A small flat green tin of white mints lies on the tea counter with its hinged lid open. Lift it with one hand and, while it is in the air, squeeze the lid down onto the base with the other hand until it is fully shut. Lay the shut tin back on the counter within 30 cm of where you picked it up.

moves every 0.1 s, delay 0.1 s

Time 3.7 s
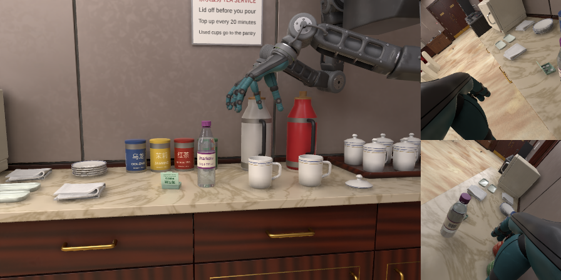C508 R534514567499600500401499487096t515488623i521606624m504606625r487607622e632489619 L534511473500600501599500513096t515512623i521394624m504394625r487393622e643487455

hold
R500497500 L500497500
R500491500e500491500 L500490500e500491500
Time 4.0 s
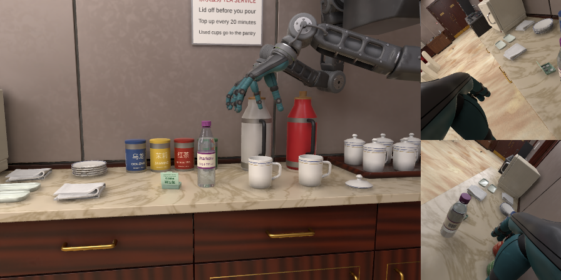C508 R534514567499600500401499487096t515488623i521606624m504606625r487607622e632489619 L534511473500600501599500513096t515512623i521394624m504394625r487393622e643487455

R500482500e500482500 L500482500e500482500
R500475500e499477500 L499475500e499477500
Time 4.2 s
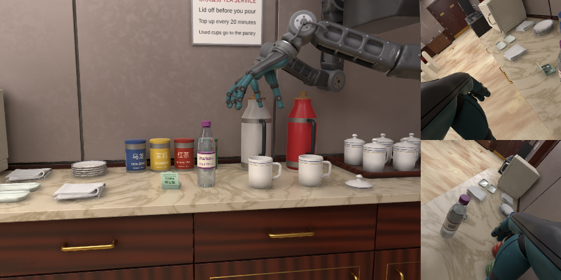C508 R534511567499600500401499487096t515488623i521606624m504606625r487607622e632488619 L534508473500600501599500513096t515512623i521394624m504394625r487393622e643486455

R500474500e499478500 L500475500e499478500
R500475500e499478499 L500475500e499478500
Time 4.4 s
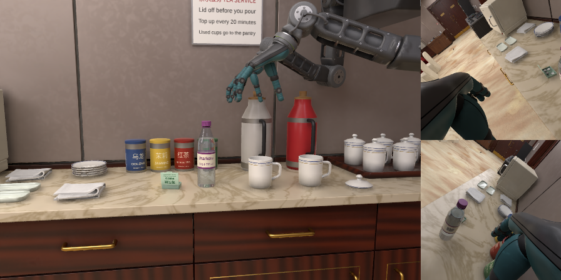C508 R534505567499600500401499487096t515488623i521606624m504606625r487607622e632483619 L534503473500600500599500513096t515512623i521394624m504394625r487393622e643481455

R500478500e500478500 L500479500e500478500
R500485500e502478500 L500485500e502478500
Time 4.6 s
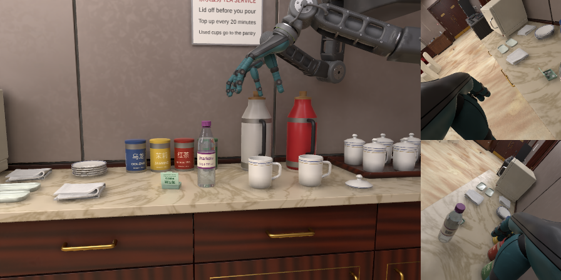C508 R534500567499600500401499487096t515488623i521606624m504606625r487607622e632478619 L534498473500600500599500513096t515512623i521394624m504394625r487393622e643476455

R500493500e502486501 L500493500e502486500
hold
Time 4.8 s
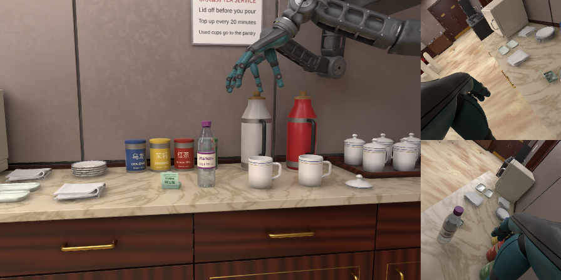C508 R534497567499600500401499487096t515488623i521606624m504606625r487607622e632474619 L534495473500600501599500513096t515512623i521394624m504394625r487393622e643472455

hold
hold
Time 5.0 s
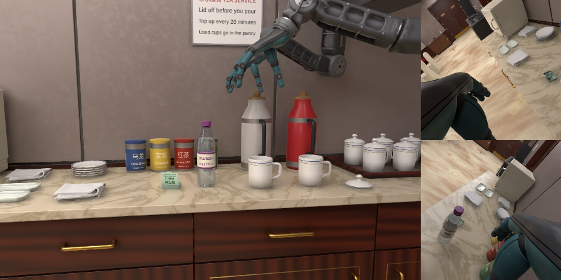C508 R534498567499600500401499487096t515488623i521606624m504606625r487607622e632472619 L534495473500600501599500513096t515512623i521394624m504394625r487393622e643470455

hold
hold
B501500502
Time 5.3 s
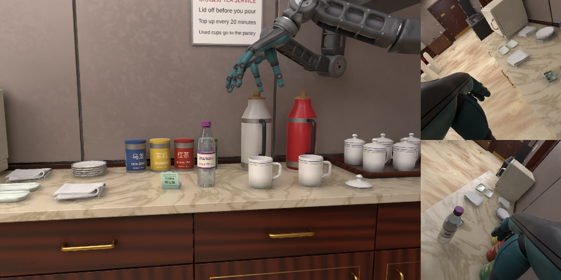C508 R534497567499600500401499487096t515488623i521606624m504606625r487607622e632473619 L534495473500600501599500513096t515512623i521394624m504394625r487393622e643470455

B504500506
B507500511
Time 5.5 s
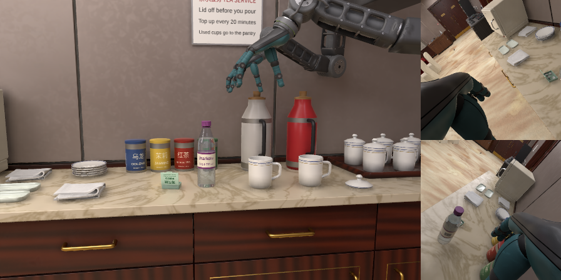C508 R534497567499600500401499487096t515488623i521606624m504606625r487607622e632473619 L534495473500600501599500513096t515512623i521394624m504394625r487393622e643470455

B510500516
B513500520
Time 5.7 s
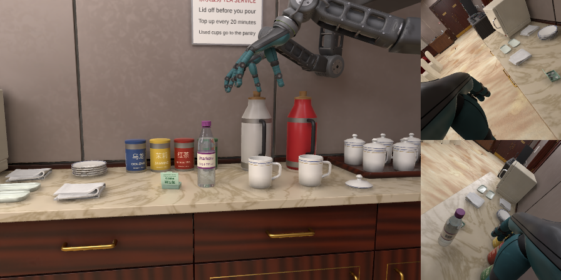C508 R531497565499600500401499485096t515488623i521606624m504606625r487607622e630473619 L533495471500600501599500515096t515512623i521394624m504394625r487393622e643470455

B517500524
B520499529
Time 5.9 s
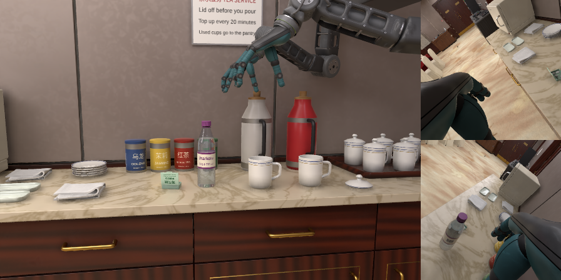C508 R528497561499600500402499482096t515488623i521606624m504606625r487607622e625473618 L533495467500600501598500518096t515512623i521394624m504394625r487393622e643470454

B524498533
B527498537
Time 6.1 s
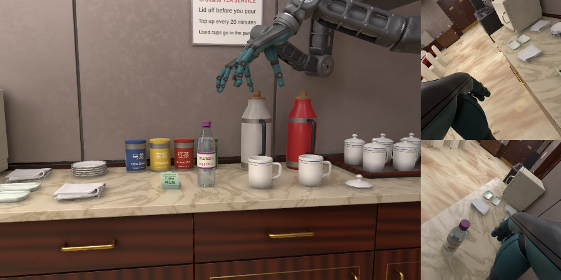C508 R521497554499600500403499476096t515488623i521606624m504606625r487607622e614473616 L532495460500600501597500523096t515512623i521394624m504394625r487393622e642470454

B531497541
B534495545
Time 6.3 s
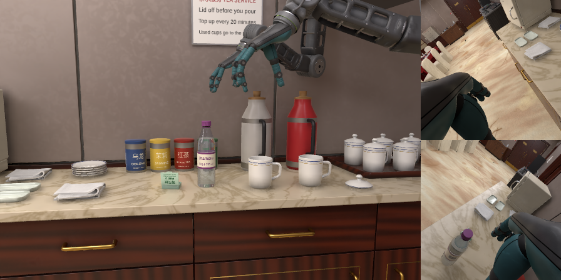C508 R516497548499600500404499472096t515488623i521606624m504606625r487607622e609473615 L531495455500600501596500527096t515512623i521394624m504394625r487393622e642470454

B538494549
B542492552
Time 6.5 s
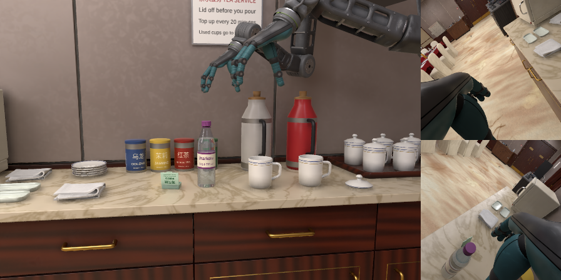C508 R509497540499600500406499466096t515488623i521606624m504606625r487607622e597473612 L529495448500600501594500534096t515512623i521394624m504394625r487393622e640470453

B545489555
B548486558
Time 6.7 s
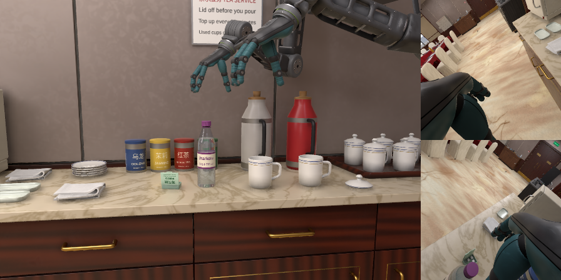C508 R500497529499600500409499459096t515488623i521606624m504606625r487607622e583473608 L528495439500600500591500541096t515512623i521394624m504394625r487393622e638470453

B552484561
B555480564
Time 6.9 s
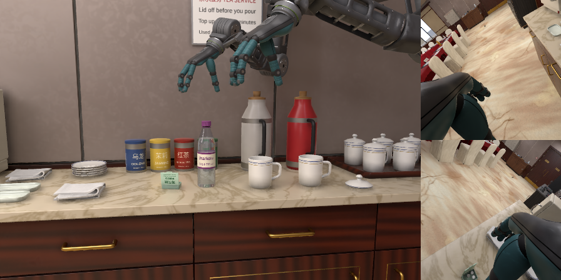C508 R491497518499600500413499451096t515488623i521606624m504606625r487607622e567473604 L526495430500600501587500549096t515512623i521394624m504394625r487393622e635470454

B557476567
B559472569
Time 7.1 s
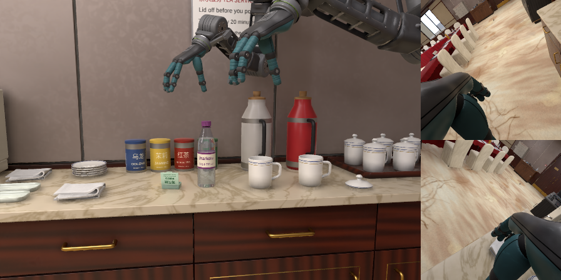C508 R481497505499600499418499443096t515488623i521606624m504606625r487607622e549473598 L524495421499600500582500557096t515512623i521394624m504394625r487393622e631470455

B560467570
B561462572
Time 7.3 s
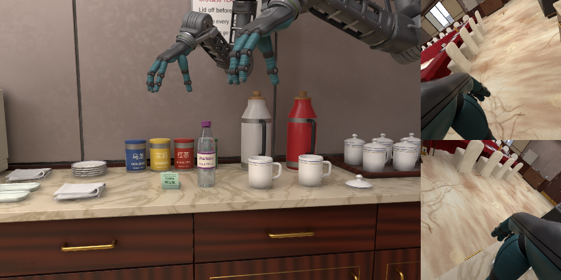C508 R471497492499600499424499435096t515488623i521606624m504606625r487607622e530473591 L522495413500600500576500565096t515512623i521394624m504394625r487393622e625470457

B561459573
B560455574
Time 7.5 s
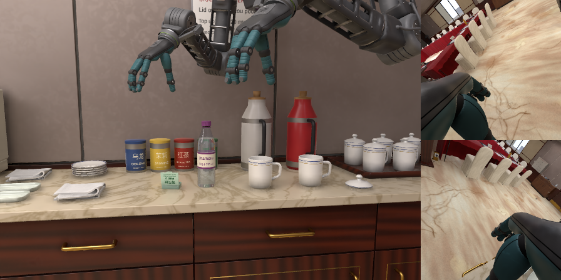C508 R461497479499600500431499427096t515488623i521606624m504606625r487607622e509473584 L520495406499600501569500572096t515512623i521394624m504394625r487393622e618470460

B559450575
B557446576
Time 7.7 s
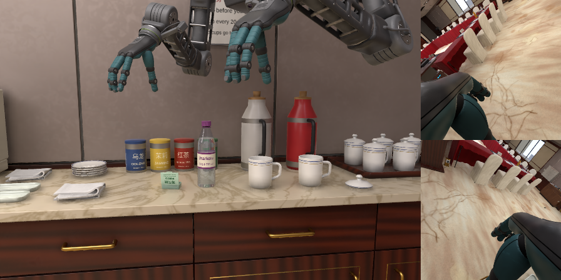C508 R451497466500600499440499420096t515488623i521606624m504606625r487607622e489473575 L518495400499600500561500579096t515512623i521394624m504394625r487393622e610470464

B554442576
B550440576
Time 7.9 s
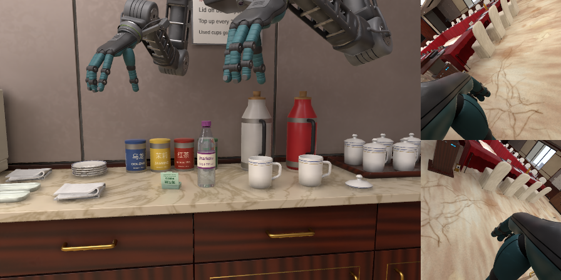C508 R442497453500600499449499414096t515488623i521606624m504606625r487607622e468473565 L516495395499600500552500586096t515512623i521394624m504394625r487393622e601470469

B547438575
B543436574
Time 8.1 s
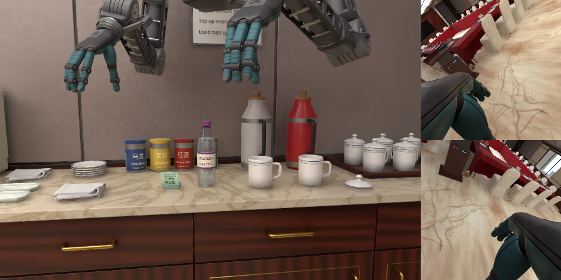C508 R435497442500600499459499409096t515488623i521606624m504606625r487607622e448473555 L515495392499600500542500591096t515512623i521394624m504394625r487393622e591470474

B538435574
B534436573
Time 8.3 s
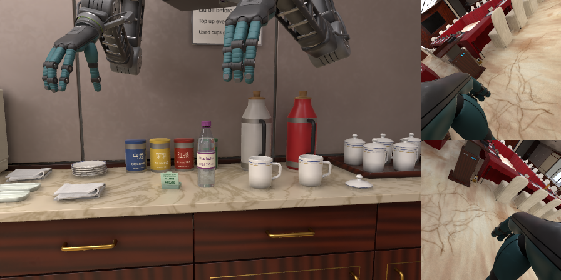C508 R428497432500600499469499405096t515488623i521606624m504606625r487607622e429473545 L513495390499600500532500595096t515512623i521394624m504394625r487393622e580470480

B529436571
B524437569
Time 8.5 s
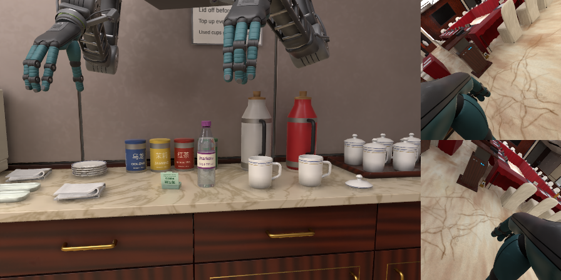C508 R423497422500600499479499402096t515488623i521606624m504606625r487607622e412473535 L512495390499600500522500598096t515512623i521394624m504394625r487393622e569470486

B521439567
B517442565
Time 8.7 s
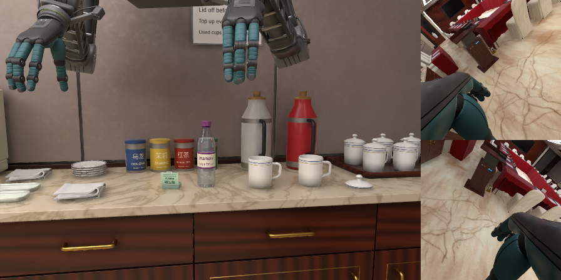C508 R419498415500600499489499401096t515488623i521606624m504606625r487607622e396473525 L511495393499600500512500599096t515512623i521394624m504394625r487393622e558470493

B512444563
B509447560
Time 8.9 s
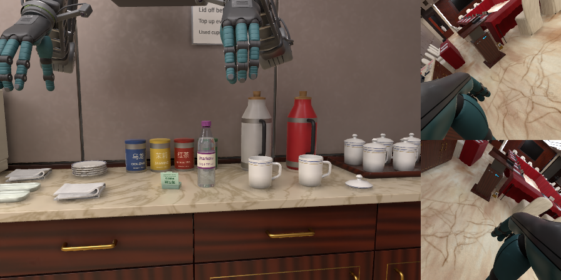C508 R417497409500600499498499400096t515488623i521606624m504606625r487607622e383473516 L510495395499600500502500600096t515512623i521394624m504394625r487393622e547470499

B507451557
B504455554
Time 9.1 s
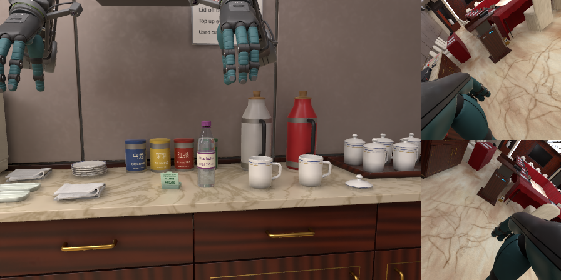C508 R416497404500600499507499400096t515488623i521606624m504606625r487607622e372473508 L510495398499600500494500600096t515512623i521394624m504394625r487393622e537470505

B502459551
B501463547
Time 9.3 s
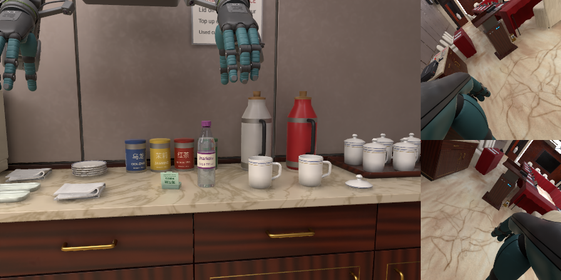C508 R415497401500600499515499401096t515488623i521606624m504606625r487607622e364473500 L510495402499600500486500599096t515512623i521394624m504394625r487393622e528470511

B499467543
B498471539
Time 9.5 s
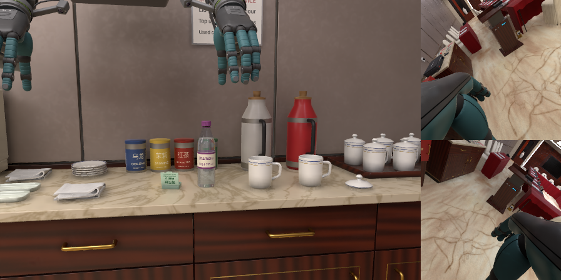C508 R415497398500600499521499402096t515488623i521606624m504606625r487607622e357473493 L509495406499600500479500598096t515512623i521394624m504394625r487393622e520470516

B498474535
B497478531
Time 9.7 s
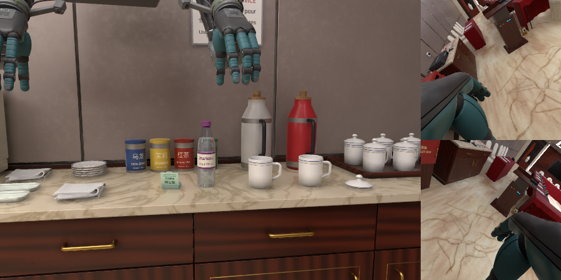C508 R416497397500600499527499404096t515488623i521606624m504606625r487607622e352473488 L509495410499600500474500597096t515512623i521394624m504394625r487393622e514470520

B497481527
B498485522
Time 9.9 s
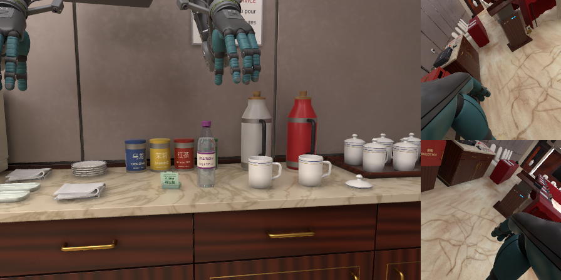C508 R416497396500600499531499405096t515488623i521606624m504606625r487607622e349473484 L509495413499600500470500595096t515512623i521394624m504394625r487393622e508470523

B498488518
B498492513
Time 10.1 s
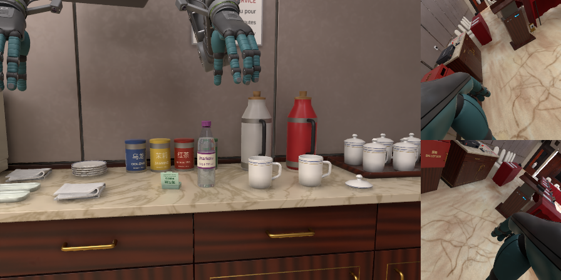C508 R417497395500600499534499406096t515488623i521606624m504606625r487607622e346473481 L509495415499600500467500594096t515512623i521394624m504394625r487393622e505470526

B498495509
hold
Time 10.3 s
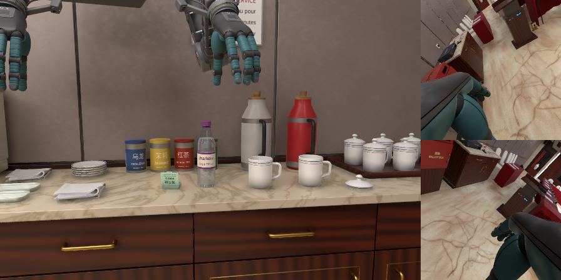C508 R418497395500600499535499406096t515488623i521606624m504606625r487607622e345473480 L509495417499600500465500594096t515512623i521394624m504394625r487393622e502470527

hold
hold
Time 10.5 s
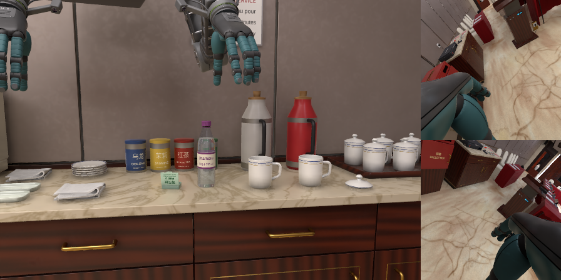C508 R418497396500600499536499407096t515488623i521606624m504606625r487607622e344473479 L509495417499600500465500594096t515512623i521394624m504394625r487393622e502470528

hold
R502504507504501500500t500503501i500497501m500496500r500497500 L494506511500496500500t500497501i500503501m500504500r500504500
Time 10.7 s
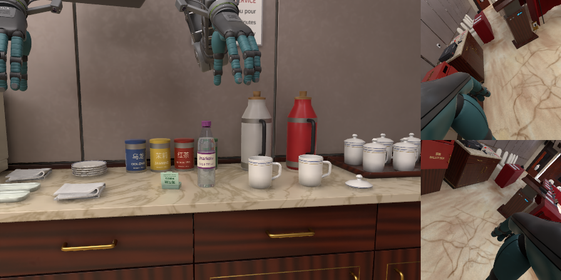C508 R418497396500600499536499407096t515488623i521606624m504606625r487607622e345473479 L510495417500600500465500594096t515512623i521394624m504394625r487393622e502470528

R504507514507502500500t500512501i500488501m500488500r500488500e499500498 L488513522499492500500t500495501i500506501m500501500r500506500
R505511522510503501500m500488500r500488500e497499495 L482520534498489501500t500490503i500505502m500503501r500506500
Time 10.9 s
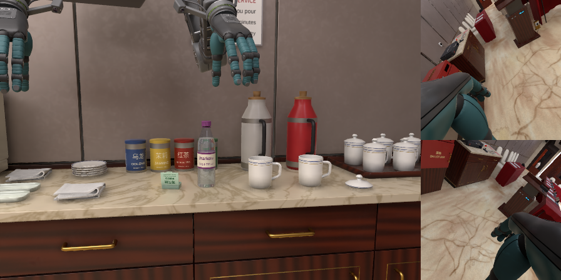C508 R418498397501600503535502406096t515489624i521604625m504604625r488605622e345473480 L508496420500600500461500592096t515511623i521396625m504396625r488396622e501471529

R505513524512504501500t500512500i500488500m500488500r500489500e502500498 L479523538498488501500t500497500i500503500m500505500r500504500
R507515527514504501500t500502500i499500500m500499500e505501501 L478524541499487500500t500496500i500504500m500504500r500505500
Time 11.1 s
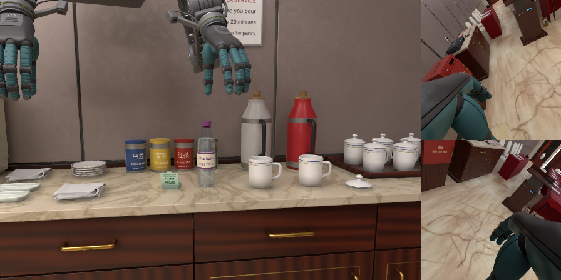C508 R420501403500599512532512406078t515500624i521593625m504594625r488594622e345473479 L503502429499600498452502588091t515504625i521400626m504398626r488400622e493471542

R508516529515504501500t500514501i500492501m500495500r500494500e502501497 L477525542499487500500m500504499
R507515528514505501500t500505500i500498500m500499500e503500499 L477525542498486500500i500501500m500501500e471487544
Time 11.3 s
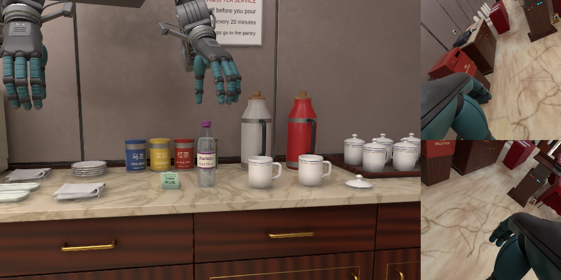C508 R421504409500598520530519406076t515502624i521593626m504593625r488592622e345473479 L500506436499600497445502584088t515504625i521403626m504400625r488402622e489470546

R507515529514505501500t501517500i500490500m500494500e502500498 L478525543498486501500t500485501i500507501m500505500e480483542
R508515530515504501500t500497499i500500499m500497500e501500497 L478524543498487501500t500499500i500501500m500503500e480481539
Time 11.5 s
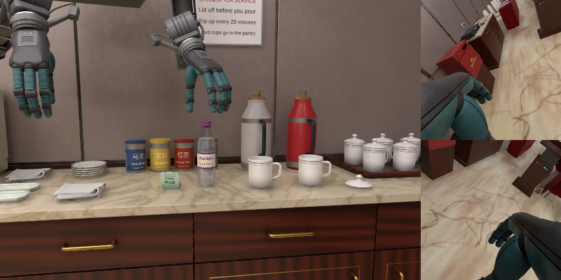C508 R422507415500595530526529408065t515509625i521588626m504590625r488589622e346473478 L495511445499600495437503578086t515502625i521403626m504401625r488403622e482468555

R508515528515504501500t500506500i500497500m500496500e503501499 L477524542499487500500t500493500i500504500m500503500e483480535
R507516528515505501500t499492500i500503500m500499500e501500498 L477525543499487500500t500507499i500497499e486480532
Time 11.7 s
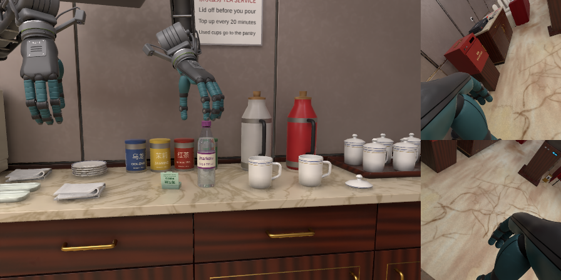C508 R424510421501592540523539411060t515512625i521585626m504588625r488588622e346473478 L490516453499600494430504571077t515497625i521407626m504404625r488404622e479464564

R508516529515505500500e501500499 L478525543499487500500e493480529
R507516528514504501500m500501500e502501501 L477525543498488501500e494481525
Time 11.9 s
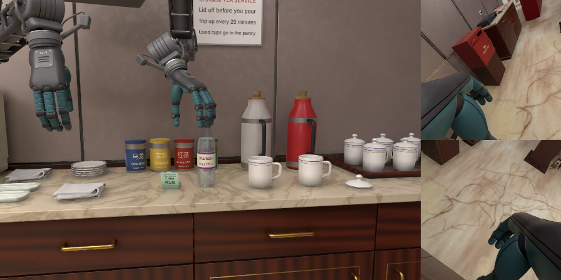C508 R426513428502587550520549415062t515510625i521586626m504587625r488588622e346473478 L486521462500600493424504564078t515498625i521406626m504404625r488404622e476460571

R507516529514504501500e501500499 L478524542498488501500e490481522
R507516530515504501500e502500501 L478524543499488501500e495483518
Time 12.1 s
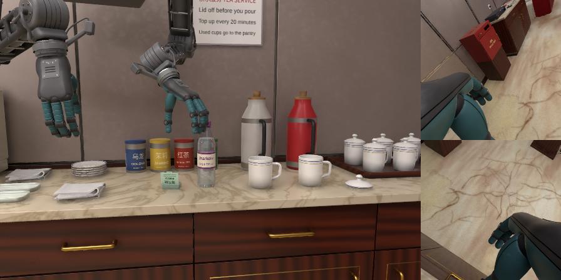C508 R428517434503581558517557420066t514506625i521587626m504587625r488588622e347473478 L481526471500600491418505557082t515502624i521405625m504405625r488404622e474455576

R507516529515505500500e501500501 L478525542499488501500m500499500e494485515
R508517529514505500500e501500500 L479525543498488500500e488486513
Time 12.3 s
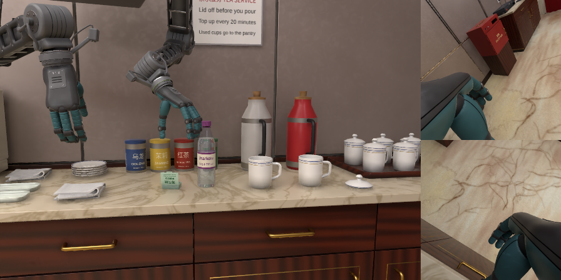C508 R429520441504574567514566426067t514506625i521587626m504588625r488588622e347473478 L476531480500600491413505550083t515502624i521404625m504405625r488404622e473452580

R506517529514504501500e502501502 L477525543498488501500e492489510
R506517529514504501500e501500499 L478525542499489501500e499493507
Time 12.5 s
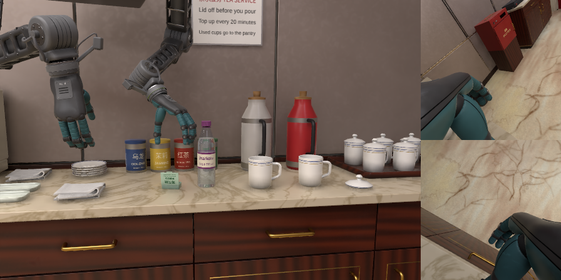C508 R431523447507567574512573432067t514506625i521587626m504588625r488588622e347473478 L472536489501599489409505542083t515502624i521404625m504404625r488404622e471449583

R508517530515505501500e501500499 L480525542499489500500e496494505
R507517529514505501500e500500496 L478526542499489501500e498497502
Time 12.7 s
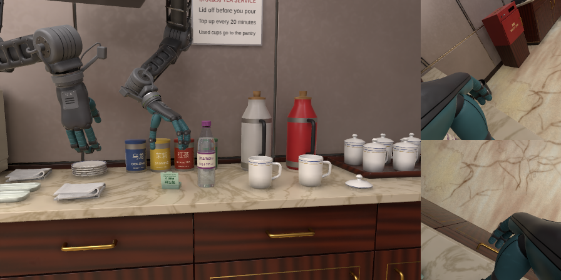C508 R432526454509559580509580440067t514506625i521587626m504588625r488588622e348473478 L468542498501599488406505535083t515502624i521404625m504404625r488404622e470447585

R507516529514505500500e502500499 L478526542499490501500e500500500
R507516528514504500500e503500501 L481525541499490500500e496500499
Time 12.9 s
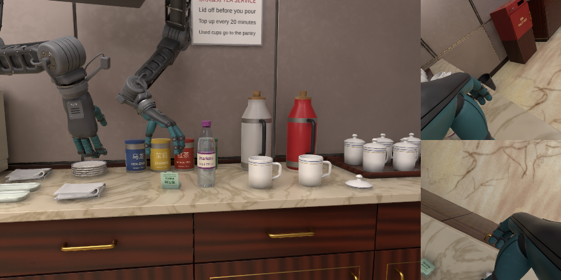C508 R434530460511551586507586449067t514506625i521587626m504588625r488588622e348473477 L463547507501599488404505527083t515502624i521404625m504404625r488404622e469446585

R506515527513504501500e502500498 L480524541499490501500e496502497
R505513524511504501500e502501498 L481523537499491501500e500506495
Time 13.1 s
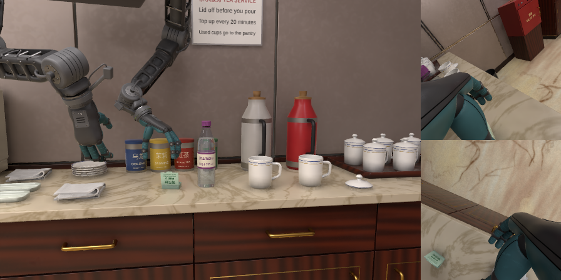C508 R435533466514541590505590458067t514506625i521587626m504588625r488588622e348473478 L459552515503599487402505520083t515502624i521404625m504404625r488404622e469446585

R504512519510503500500e501501497 L485520532499492500500e499506495
R504510517508503500500e501500495 L487516526500494500500e499506494
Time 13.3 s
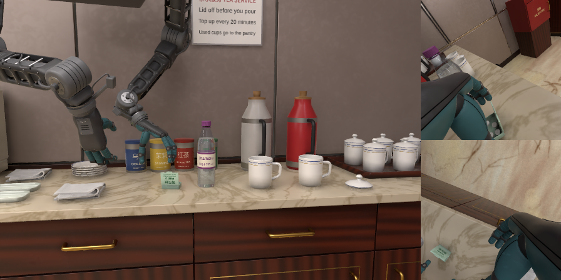C508 R437535471516534593504593465067t514506625i521587626m504588625r488588622e349473477 L455557523503599486401505514083t515502624i521404625m504404625r488404622e469447584

R503508513506502501500e501500496 L489512520500496501500e502506494
R502504507504501500500 L495507511e503504496
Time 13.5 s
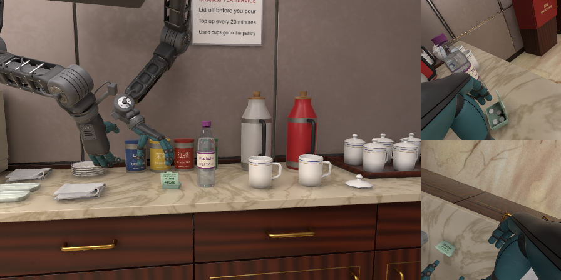C508 R437537474517529594503595470067t514506625i521587626m504588625r488588622e349473476 L452560528503599486401505510083t515502624i521404625m504404625r488404622e468449583

R501501503 L499503505500499500500e502502499
hold
